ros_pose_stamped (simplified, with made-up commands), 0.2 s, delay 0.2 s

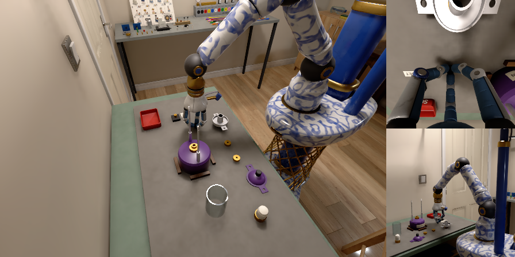R 517 -143 44, 1 0 -100, 69 72 0, 8, tips 0 -12 146, 9 5 146, -12 7 146. Base. Camera 804 342 567, -35 -62 -70, -86 51 -2
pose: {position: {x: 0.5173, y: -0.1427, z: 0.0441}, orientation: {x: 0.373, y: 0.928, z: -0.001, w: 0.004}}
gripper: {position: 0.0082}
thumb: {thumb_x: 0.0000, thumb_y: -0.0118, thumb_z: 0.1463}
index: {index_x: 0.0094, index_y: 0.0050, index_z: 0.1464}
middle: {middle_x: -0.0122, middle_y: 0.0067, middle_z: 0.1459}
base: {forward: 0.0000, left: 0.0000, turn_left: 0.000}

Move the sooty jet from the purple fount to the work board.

pose: {position: {x: 0.5174, y: -0.1426, z: 0.0403}, orientation: {x: 0.373, y: 0.928, z: -0.001, w: 0.004}}
gripper: {position: 0.0000}
thumb: {thumb_x: 0.0000, thumb_y: -0.0053, thumb_z: 0.1435}
index: {index_x: 0.0009, index_y: -0.0001, index_z: 0.1419}
middle: {middle_x: -0.0032, middle_y: 0.0016, middle_z: 0.1415}
base: {forward: 0.0000, left: -0.0001, turn_left: 0.000}
